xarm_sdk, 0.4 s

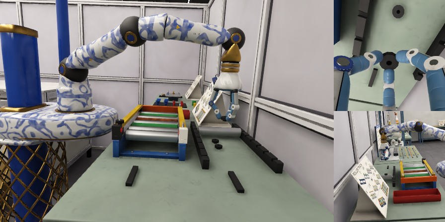R 666 -152 146, 0 1 -100, 98 -19 0, 24, tips 0 -20 146, 17 10 146, -18 9 146. Base. Camera 486 -837 286, -3 98 -19, 100 4 4
arm.set_servo_cartesian([665.5, -151.5, 146.2, 179.9, -0.6, 79.1])
arm.set_gripper_position(141)
arm.move_thumb(0.0, -19.6, 145.9)
arm.move_index(17.1, 9.9, 145.6)
arm.move_middle(-17.5, 9.4, 145.6)
base.move(0.0, 0.0, 0.0)

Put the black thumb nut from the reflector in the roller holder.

arm.set_servo_cartesian([669.0, -151.7, 73.7, 179.6, -0.2, 75.1])
arm.set_gripper_position(51)
arm.move_thumb(0.0, -10.8, 142.0)
arm.move_index(6.1, 4.2, 140.6)
arm.move_middle(-5.5, 2.6, 139.6)
